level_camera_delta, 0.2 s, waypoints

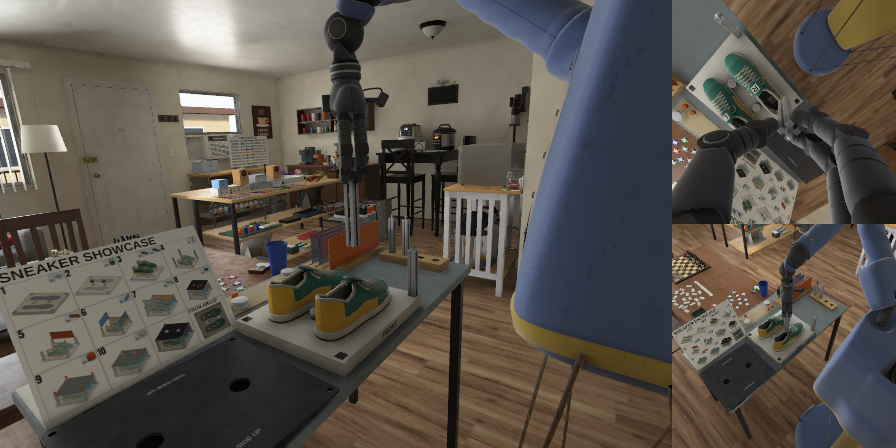R 26 68 752, 1 100 -2, 14 -2 -99, 14, tips 0 -19 176, 15 18 178, -15 18 178. Base. Camera 476, -1 23 97, 100 4 0

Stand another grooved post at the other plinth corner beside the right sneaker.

R468561435499504501486t500512495i500491497m500490497 B500500500
